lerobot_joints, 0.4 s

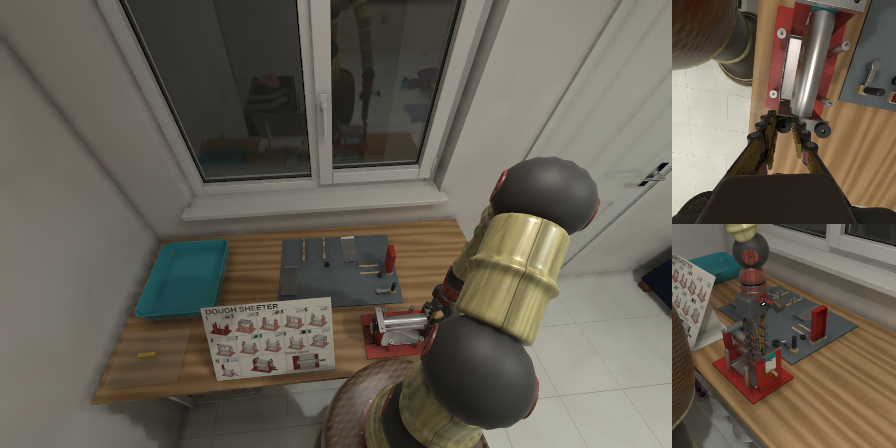R joints 59 8 45 113 1 15 -140, 226 -321 182, 0 1 -100, 98 -17 -1, 23. Torso joints 379. Base. Camera 44 151 1090, 60 -31 -74, -46 -89 0
{"j1.pos": 58.9, "j2.pos": 8.2, "j3.pos": 45.3, "j4.pos": 112.5, "j5.pos": 0.7, "j6.pos": 14.5, "j7.pos": -139.6, "grip.pos": 17, "t1.pos": 378.8, "forward.pos": 0.0, "left.pos": 0.0, "turn_left.pos": 0.0}

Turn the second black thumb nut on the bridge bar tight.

{"j1.pos": 59.3, "j2.pos": 8.1, "j3.pos": 45.3, "j4.pos": 112.8, "j5.pos": 2.3, "j6.pos": 13.9, "j7.pos": -129.4, "grip.pos": 0, "t1.pos": 378.8, "forward.pos": -0.2, "left.pos": 0.0, "turn_left.pos": 0.0}
